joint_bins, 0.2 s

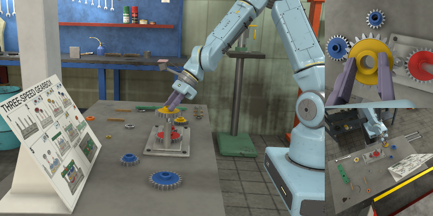R joints 62 28 60 130 115 -3 32, 528 -43 185, 59 24 -77, 37 -93 -1, 33. Torso joints 512. Base. Camera 486 965 448, 6 -96 -26, -100 -7 2

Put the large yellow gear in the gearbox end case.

157 135 148 122 145 109 119 82 129 128 128 128
